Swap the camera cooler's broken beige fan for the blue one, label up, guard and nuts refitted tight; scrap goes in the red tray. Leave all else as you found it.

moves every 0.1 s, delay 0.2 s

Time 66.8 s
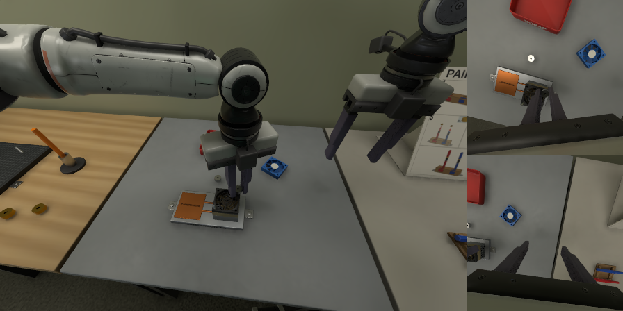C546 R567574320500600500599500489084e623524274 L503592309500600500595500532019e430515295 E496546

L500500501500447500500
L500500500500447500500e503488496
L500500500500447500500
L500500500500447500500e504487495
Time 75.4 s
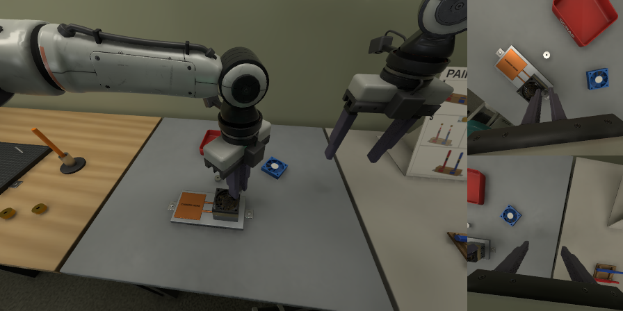C546 R567574320500600500599500489084e623523274 L503592309500600500561500579018e430515295 E496546

L499500500500447500500
L499500500500447500500
L500500500500447500500e505487495
L500500500500447500500
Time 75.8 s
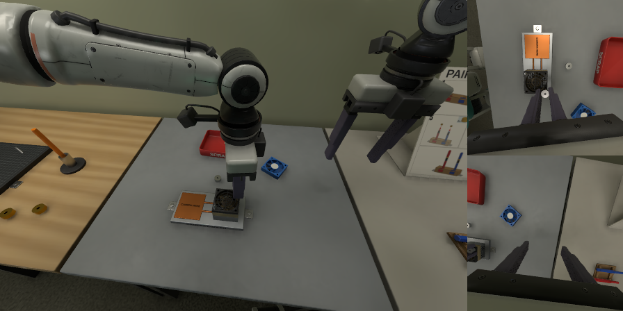C546 R567575320500600500599500489084e623524274 L503592309500600500486500599018e430511294 E496546

L500500500500447500500
L499500500500447500500e506487495
L500500500500447500500
L500500500499447500500e507485493
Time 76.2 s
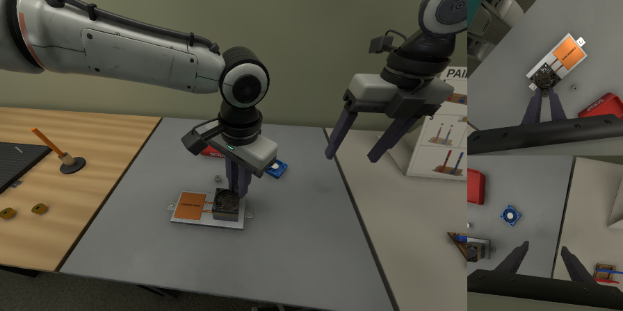C546 R567574320500600500599500489084e623524274 L503592309500600500419500559018e432506292 E496546

L500500500500447500500
L500500500500447500500
L500500500500448500500e508486492
L500500500500448500500
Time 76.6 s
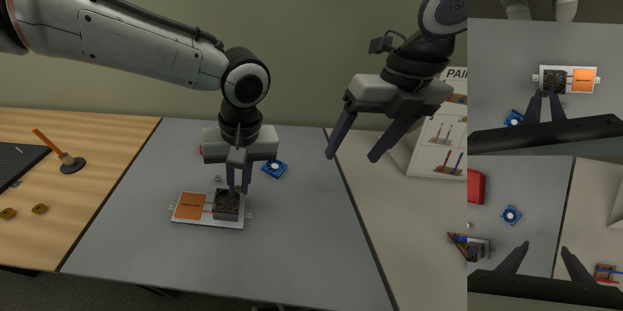C546 R567574320500600500599500489084e623524274 L503592309500600500401500483018e435499289 E496546

L500500500500447500500e510485490
L500500500500447500500
L500500500500447500500e512485489
L500500500500447500500
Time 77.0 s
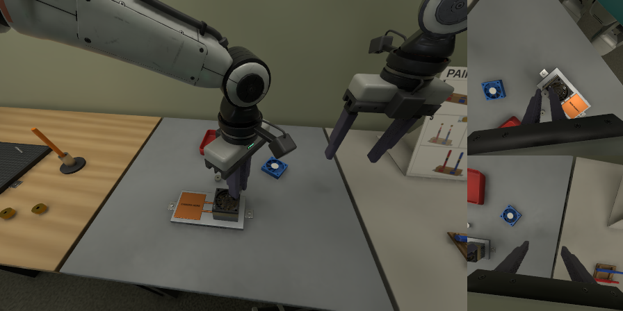C546 R567574320500600500599500489084e623523274 L503592309500600500443500418018e439493285 E496546

L500500500500447500500e515485487
L500500500500449500500e523481481
L500500500500457500500e537476471
L500500500500467500510e544478466
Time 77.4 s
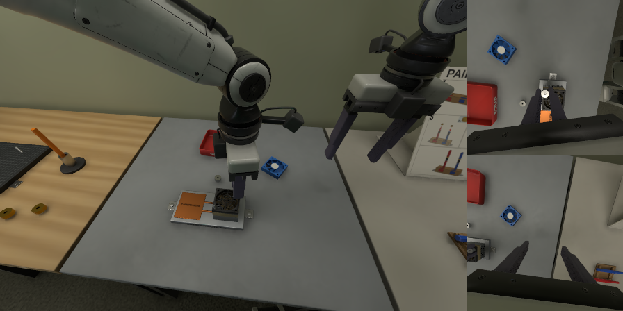C546 R567574320500600500599500489084e623523274 L503592309500600500519500402018e445487280 E496546

L500500501500481501500
hold
L500500500501499500500
hold
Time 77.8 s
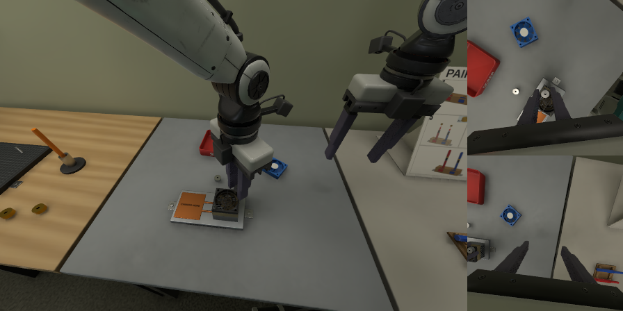C545 R567574320500600500599500489084e623524274 L503592309500600500556499417028e458479269 E496546

hold
hold
L500500500499514500500e490504509
L500500499499528500500e475511520
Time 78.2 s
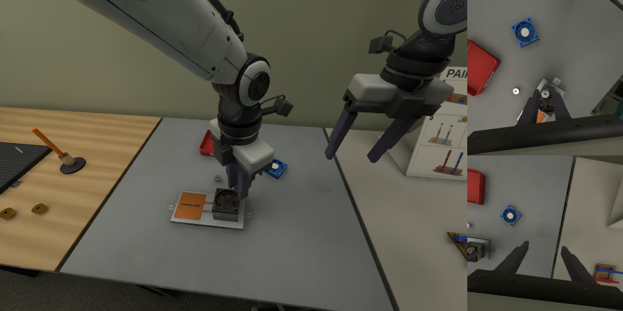C546 R567574320500600500599500489084e623524274 L503592309500600500557500418028e459479269 E496546

L500500500500540500500e467517526
L500500501501548500500
L500500501500552500500
L500500500500553500500e477521520
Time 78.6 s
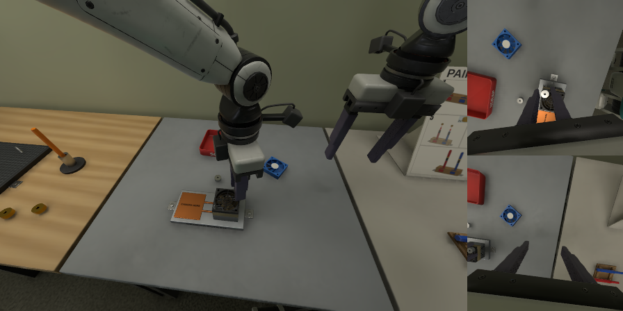C546 R567574320500600500599500489084e623524274 L503592309500600500514500401028e450483275 E496546

L500500500500552500500
L499500500500552500500
L500500500500552500500
L500501500500553500500e491514509
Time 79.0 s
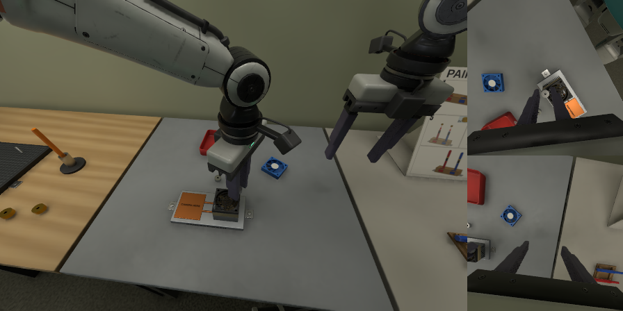C546 R567574320500600500599500489084e623524274 L503592309500600500439500421028e440491284 E496546

L500500500500553501500
L500500500500553501500
L500500500500552500500e493514507
L500500500500552500500
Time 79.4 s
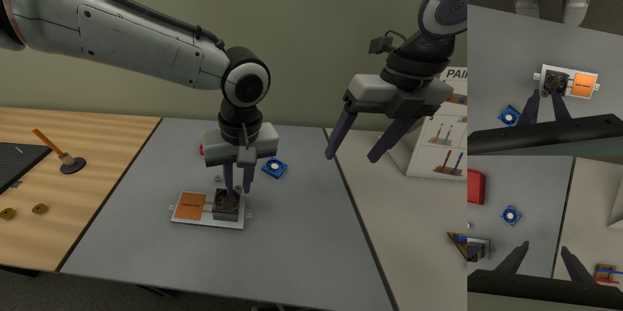C546 R567574320500600500599500489084e623524274 L503592309500600500402500479028e436498288 E496546

L500500499500553500500e495511505
L500501500500553500500
L500501500500553500500
L500500500500553500500e496512505
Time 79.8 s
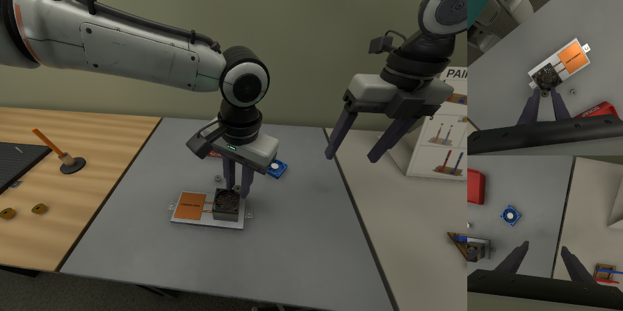C546 R567574320500600500599500489084e623524274 L503592309500600500422500563028e433504291 E496546

L500500500500552500500
L500500500500552500500e497509503
L500500500500553500500
L500499500501553500500
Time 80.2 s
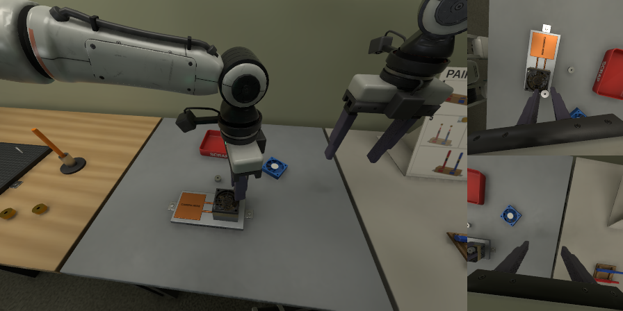C546 R567575320500600500599500489084e623524274 L503592309500600500490500599028e431510293 E496546

L500500500501553500500e498509503
L500501500500553500500
L500501500500553500500
L500500500500553500500e500508502
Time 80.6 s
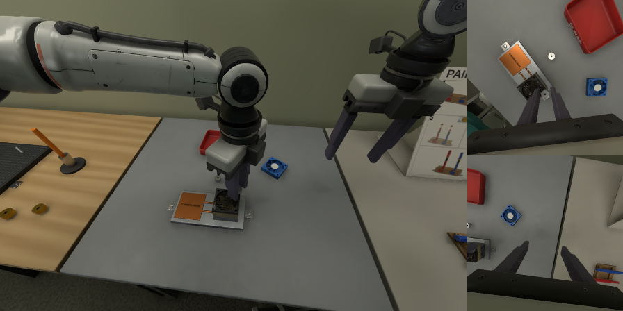C546 R567574320500600500599500489084e623524274 L503592309500600500564500577028e430514295 E496546

L500500500500553500500
L500500500500553500500e499505501
L500500500500552500500
L500499500501552500500
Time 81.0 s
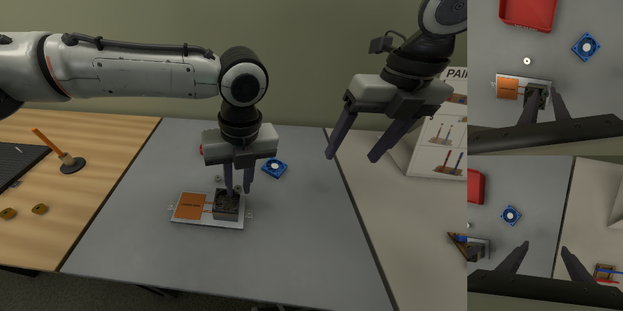C546 R567574320500600500599500489084e623524274 L503592309500600499600500507028e429518296 E496546

L500500500501553500500e500508502
L500500500500552500500
L500500500500544500500
L500501500500534500500e500501500
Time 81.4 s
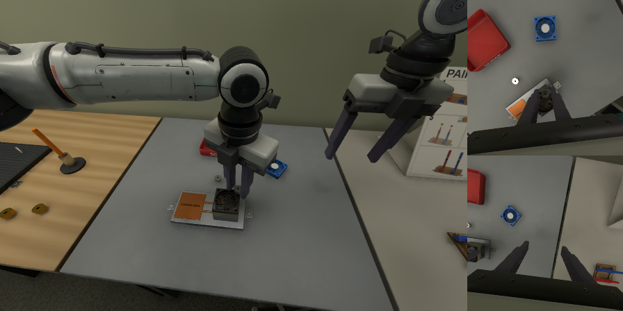C546 R567574320500600500599500489084e623524274 L503592309500600500575500434028e429521296 E496546

L500501500500519500500
hold
hold
L500500500500500500471
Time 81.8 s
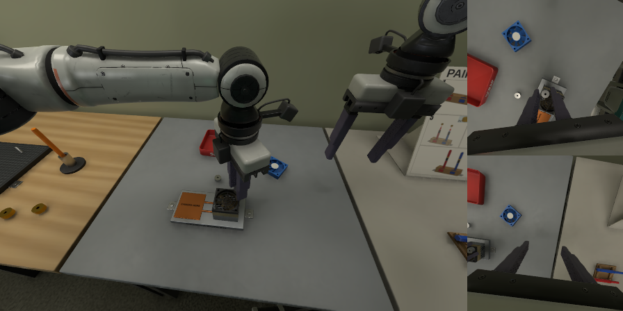C546 R567574320500600500599500489084e623524274 L503592309500600500542500409028e429522297 E496546

hold
hold
hold
hold
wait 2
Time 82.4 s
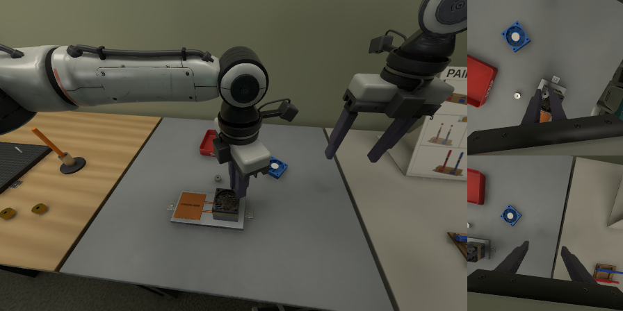C546 R567574320500600500599500489084e623523274 L503592309500600500542500409018e429522297 E496546

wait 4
L500500501
hold
hold
L500500501500487500500
L500500501500472500500
L500500501500459500500
L500500501500451500500e501494499
L500500501500447500500
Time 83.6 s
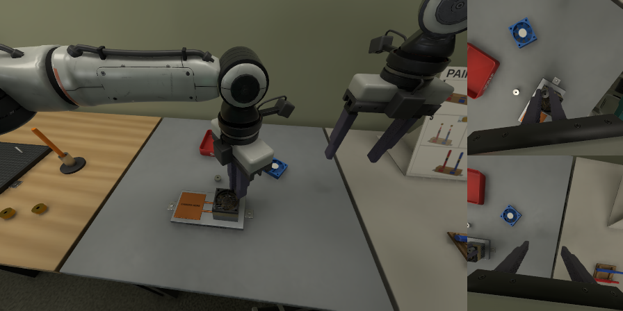C546 R567574320500600500599500489084e623524274 L503592309500600500559500419018e429522297 E496546

L500500501500447500500e500491498
L500500501500447500500
L500500501500446500500e500492498
L500500501500446500500
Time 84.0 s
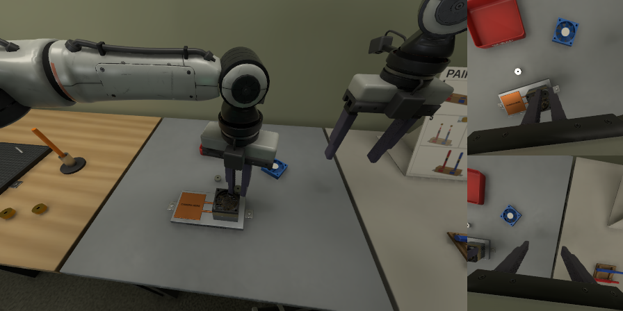C546 R567574320500600500599500489084e623524274 L503592309500600500598500482018e429520296 E496546

L500500501500447500500e501490497
L500500501500447500500
L500500501500447500500e501489497
L500500501500447500500
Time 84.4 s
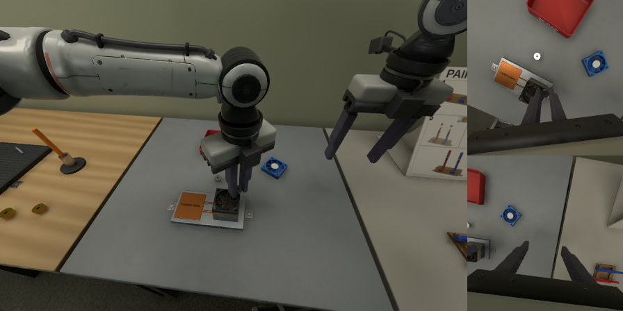C546 R567574320500600500599500489084e623524274 L503592309500600500581500558018e430516295 E496546

L500500501500447500500
L500500501500447500500e503488496
L500500501500447500500
L500500501500446500500
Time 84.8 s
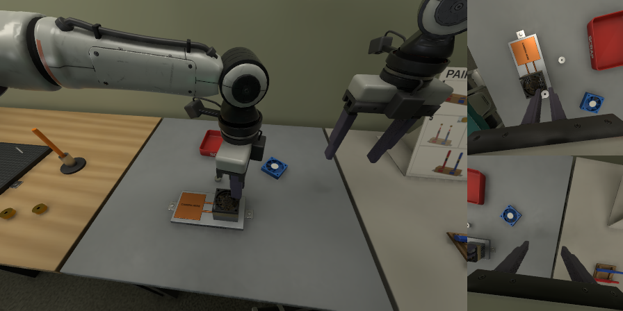C546 R567575320500600500599500489084e623524274 L503592309500600500516500599018e430512294 E496546

L500500501500446500500e504487495
L500500501500447500500
L500500501500447500500e506486494
L500500501500447500500
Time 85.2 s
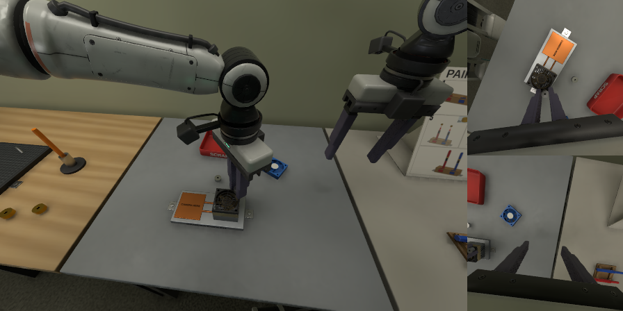C546 R567574320500600500599500489084e623524274 L503592309500600500440500580018e432507292 E496546

L500500501500447500500
L500500501500447500500e507485493
L500500501500447500500
L500500501500447500500e509484491
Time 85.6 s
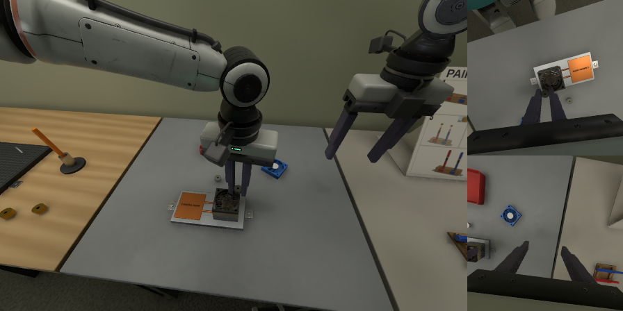C546 R567574320500600500599500489084e623524274 L503592309500600500401500513018e434502290 E496546

L500499501500447500500
L500499501500447500500
L500500501500447500500e512484489
L500500501500447500500
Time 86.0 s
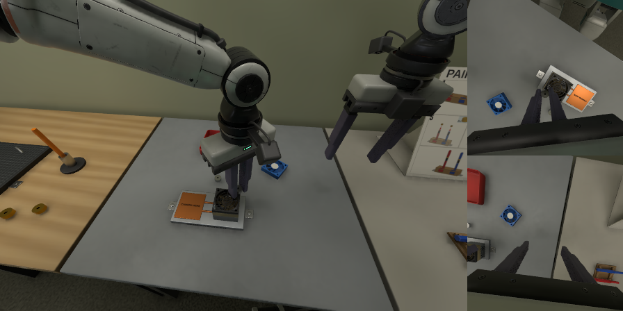C546 R567574320500600500599500489084e623524274 L503592309500600500421500439018e437495286 E496546

L500500501500447500500
L499499501500447500500e516485487
L500500501500448501500e525480480
L500500500500456501500e538475470
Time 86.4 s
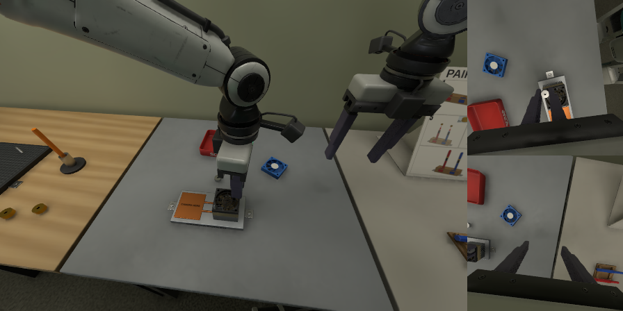C546 R567574320500600500599500489084e623524274 L503592309500600500489500401018e442489282 E496546

L500499500500466500500e544477466
L499498501501481500500
L500497501
hold
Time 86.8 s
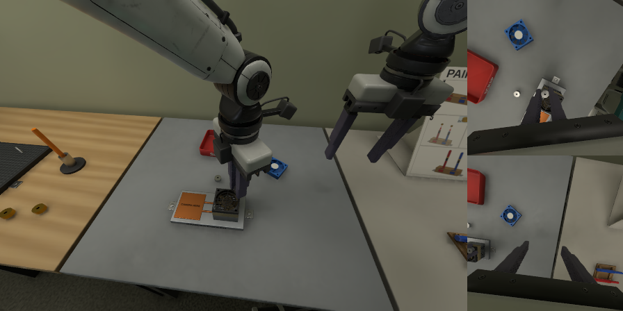C546 R567574320500600500599500489084e623524274 L503592309500600499552500415018e457480270 E496546

L500499501500500500500
hold
hold
L500495501e501498496
L500489501
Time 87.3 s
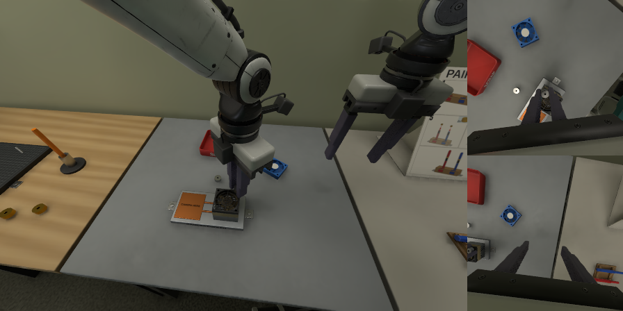C546 R567575320500600500599500489084e623524274 L503591309500600500557500418018e459479269 E496546

L499482501
L497480502500501500500
L490486506e483498504
L483494512e477503511
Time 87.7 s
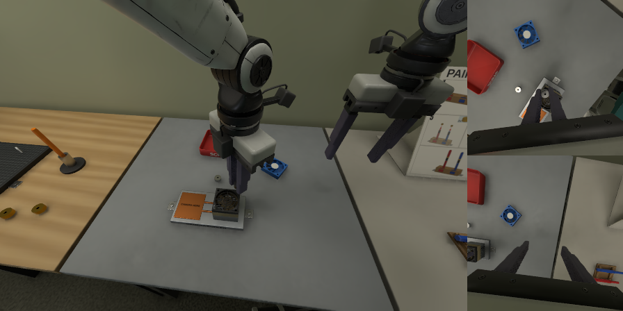C546 R567574320500600500599500489084e623524274 L503587310500600500557500418018e458477267 E496546

L474502520500501500500e470509518
L466507525500502500500e464515522
L463513528500502500500e462520523
L462519528e465524523
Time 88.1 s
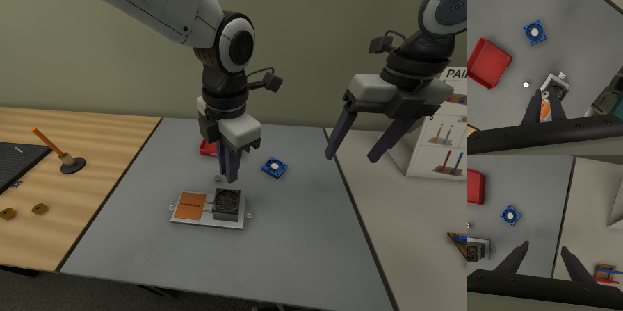C546 R567574320500600500599500489084e623524274 L497583314500600500556500417018e448478271 E496546

L465525526500502501500e471525521
L469528523e475526518
L477529517e481525515
L486528510501501500500
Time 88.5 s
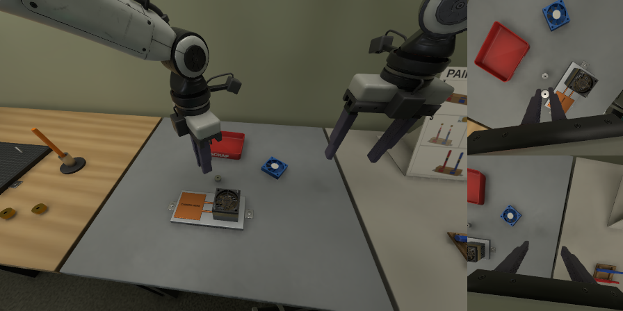C546 R567574320500600500599500489084e623523274 L481590326500600500554499416018e432488281 E496546

L494523505
L499518501
L501514500
L500510500500500500518
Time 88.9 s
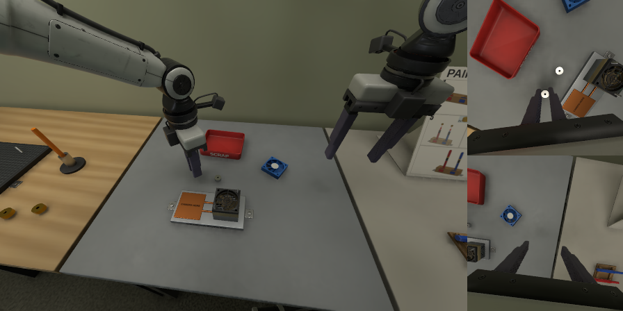C546 R567574320500600500599500489084e623523274 L472603332500600500552500415018e427497286 E496546

L500505500
hold
hold
hold
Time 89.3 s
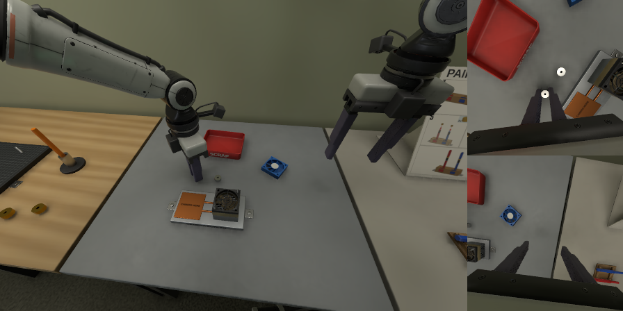C546 R567574320500600500599500489084e623523274 L472607332500600500552500415018e428499288 E496546

hold
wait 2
L500495500500502500500
L500489500500505500505
L502479497500509500500
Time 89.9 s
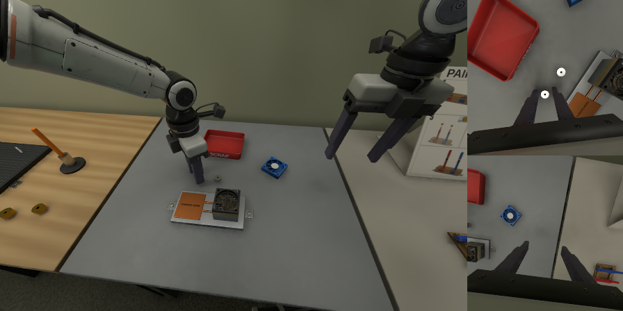C546 R567574320500600500599500489084e623523274 L473608332500600500552500415036e428499288 E496546

L506471493500512500527
L514467484500516500500e500481488
L521467475500519500518
L526470468500520500500
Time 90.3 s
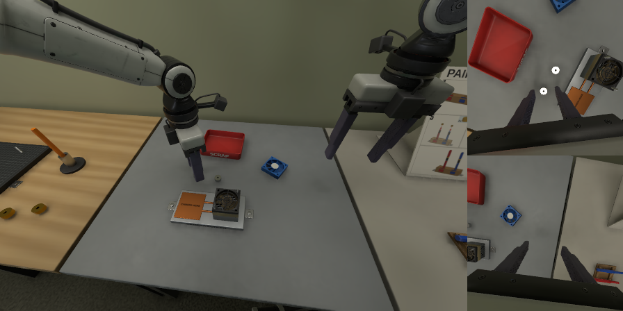C546 R567574320500600500599500489084e623523274 L473601331500600500544500410051e426496285 E496546

L528476465499520500500
L530484464499519500500
L529491465499518500500
L524496472500515500500e514493496
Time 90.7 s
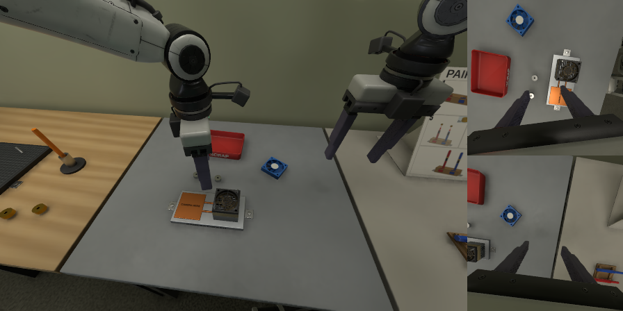C546 R567575320500600500599500489084e623524274 L483588320500600501517501401080e427488280 E496546

L518500479500510500503
L510505488499505500500
L504508495499502500500
L501506499
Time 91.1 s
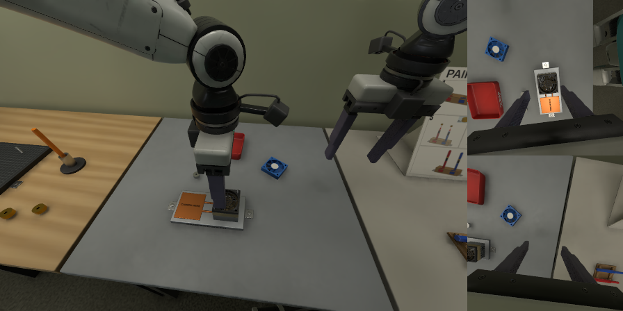C546 R567575320500600500599500489084e623524274 L495584305500600501491501400080e433484278 E496546

hold
hold
hold
hold
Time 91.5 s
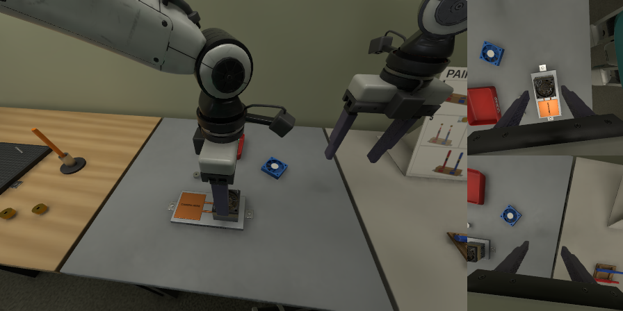C546 R567574320500600500599500489084e623524274 L496586304500600500489500401083e434485278 E496546

L500504500500500500497
L500510500500500500495
L501515500
L501518500
L500516500
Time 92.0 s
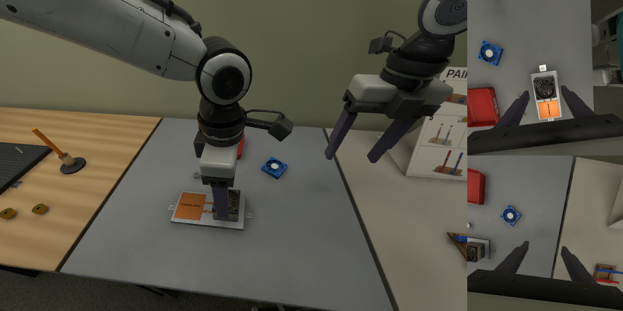C546 R567575320500600500599500489084e623524274 L496589304500600500489500401077e434486279 E496546

L499511500
L500505500
hold
L500500500
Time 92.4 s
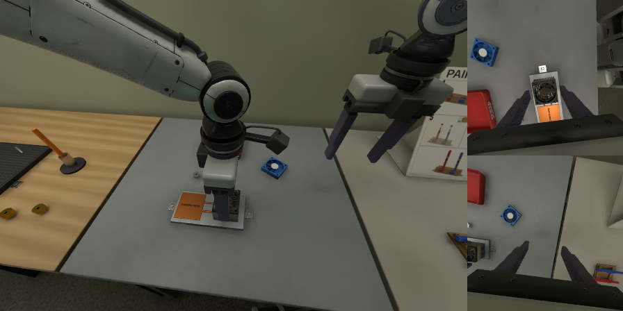C546 R567575320500600500599500489084e623524274 L496595304500600500489500401078e436489281 E496546

L500500500500501500460
L500500500500501500460
L500500500500500500460
hold
L500500500500500500460
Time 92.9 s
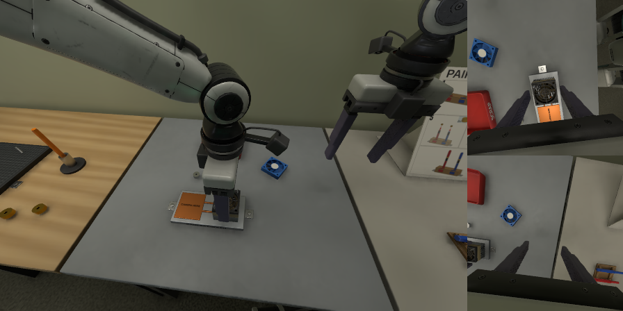C546 R567575320500600500599500489084e623524274 L496595304500600500488500401078e436489282 E496546

L500500500500500500490
L500500500500500500490
L500500500500500500490
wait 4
L500495500
R499500500 L500489500
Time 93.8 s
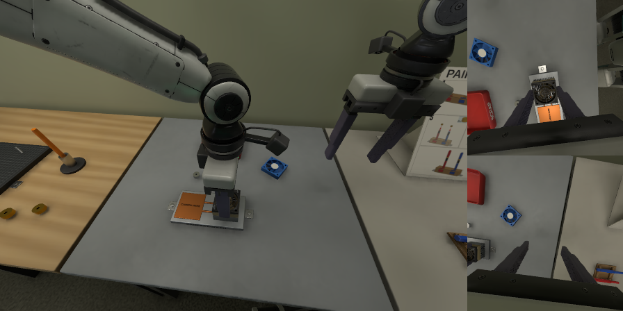C546 R567575320500600500599500489084e623524274 L496595304500600500488500401059e436489282 E496546

R495500499501500500500 L500481500
R490501498 L500476500e494490490
R480503495501500500500 L495478502e492491491
R470504493502500500500 L490483504e488494493
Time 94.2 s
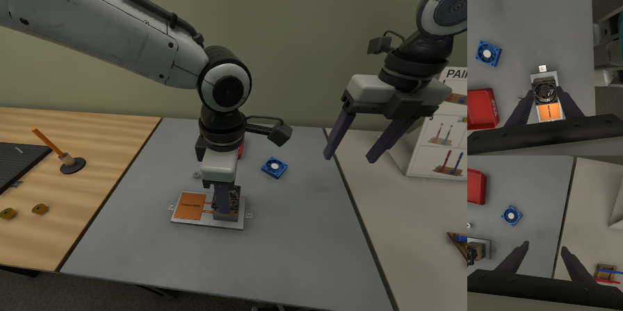C546 R565575320500600500599500489084e623523274 L496589304500600500488500401059e435487280 E496546

R460505491503500500500 L479490509
R453506489504500500500 L469495512
R449506489504500500500 L460497516
R448506489503500500500 L454497518
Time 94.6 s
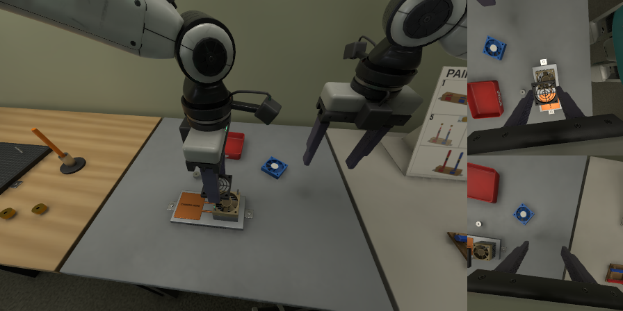C546 R551576317501600504599500489084e618522280 L489583307500600500488500401059e429485277 E496546

R449506488503500500500e463489526 L452496519e466505490
R449506488503500500500e460489524 L452496519e465510491
R449506488504500501500e456490522 L452495519e463516493
R449507488504500501500 L452496519e463520494
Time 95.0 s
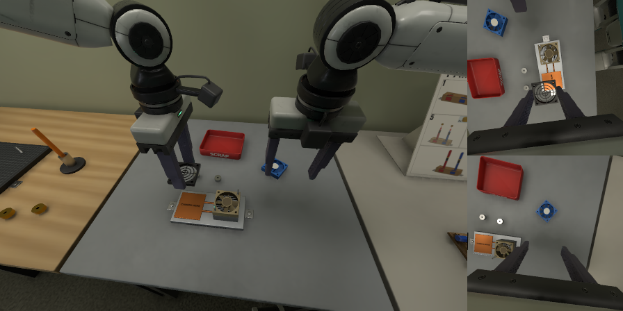C546 R528579312502600509599499489084e604518292 L470581315500600500488500401059e414487274 E496546

R450506489503500500500 L452496519e467521494
R453506490503500500500 L454497519
R462506491503500501500 L460497516e479517494
R473507493502500501500 L468497512e483515495
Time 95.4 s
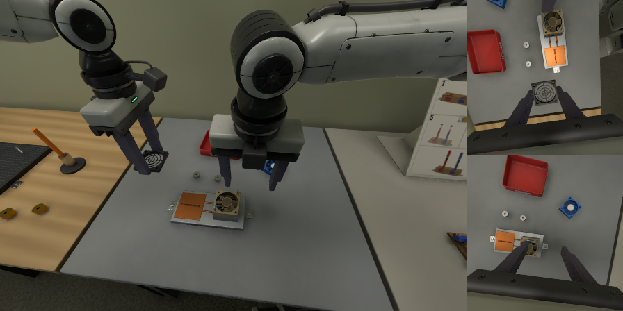C546 R506582307503599515599499489084e583514301 L449579323500600500488500401059e398496271 E496546

R484508496 L479498509
R493509499 L488499506
R499506500 L494499503
hold
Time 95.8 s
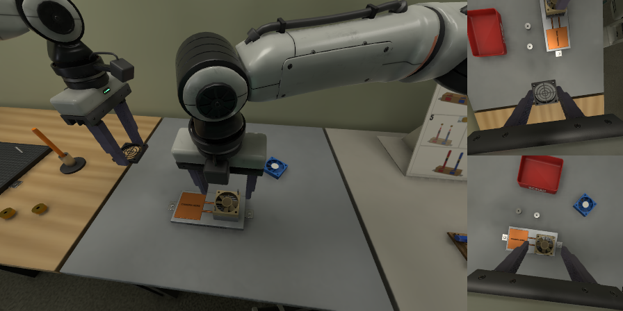C546 R496585304502598517599500488084e569513304 L437578328500600500488500401059e391501269 E496546

hold
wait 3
L501500500
hold
hold
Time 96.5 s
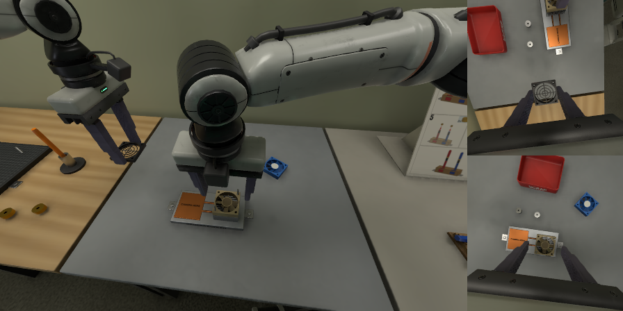C546 R496586304502598517599500488084e569514304 L435578328500600500488500401059e391502269 E496546

hold
R500504500500500500497 L500500499
R500508500
R500515500
R500519500
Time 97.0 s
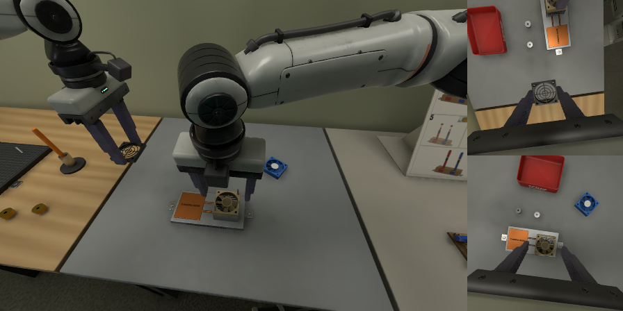C546 R496587304502599517599500488084e569514304 L436578328500600500488500401059e391502269 E496546

R501519500
R501515500501499500497
R500512500
R499509500500500500500
